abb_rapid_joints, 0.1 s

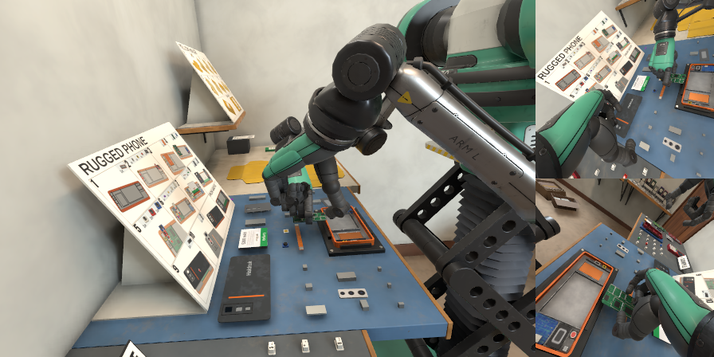R joints 26 23 -35 104 64 -84 -44, 383 -22 38, -11 3 -99, 3 100 3, 21, tips 17 21 107, 17 71 108, 6 43 67, -10 41 59, -21 40 54. L joints 14 29 4 126 59 -99 -11, 404 198 167, -11 -11 -99, -75 66 1, 36, tips 15 -12 112, 15 -82 113, 6 -44 74, -10 -40 66, -22 -39 59. Torso joints 286. Base. Camera 450 574 349, 3 -95 -32, -100 0 -8
T_ROB_R: MoveAbsJ [25.8,23.5,-34.8,103.5,64.5,-83.9,-44.5], vmax, fine, tool0;
T_ROB_R: g_MoveTo 20.9;
T_ROB_R: Set_thumb [17.2,21.1,107.0];
T_ROB_R: Set_index [17.1,70.7,107.9];
T_ROB_R: Set_middle [6.4,43.4,67.1];
T_ROB_R: Set_ring [-10.2,41.1,59.5];
T_ROB_R: Set_little [-21.4,40.0,54.0];
T_ROB_L: MoveAbsJ [13.8,28.7,4.2,125.7,59.1,-99.0,-11.2], vmax, fine, tool0;
T_ROB_L: g_MoveTo 35.8;
T_ROB_L: Set_thumb [15.1,-11.9,112.0];
T_ROB_L: Set_index [14.9,-81.8,112.6];
T_ROB_L: Set_middle [6.3,-43.5,73.9];
T_ROB_L: Set_ring [-10.1,-40.3,66.0];
T_ROB_L: Set_little [-21.7,-38.8,59.1];
Set_torso [285.8];
Set_base [0.0,0.0,0.0];

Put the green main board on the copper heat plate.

T_ROB_R: MoveAbsJ [21.6,24.0,-38.1,111.4,60.5,-83.0,-39.9], vmax, fine, tool0;
T_ROB_R: g_MoveTo 6.1;
T_ROB_R: Set_thumb [16.9,23.5,106.2];
T_ROB_R: Set_index [17.7,66.4,106.5];
T_ROB_R: Set_middle [6.4,43.4,67.0];
T_ROB_R: Set_ring [-10.4,41.3,59.1];
T_ROB_R: Set_little [-20.9,40.0,54.0];
T_ROB_L: MoveAbsJ [13.8,28.7,4.1,125.7,59.1,-99.0,-11.2], vmax, fine, tool0;
T_ROB_L: Set_thumb [14.6,-12.1,111.7];
T_ROB_L: Set_middle [6.3,-43.6,74.0];
T_ROB_L: Set_ring [-10.4,-40.4,65.5];
T_ROB_L: Set_little [-21.5,-38.9,59.2];
Set_base [0.2,0.2,0.0];
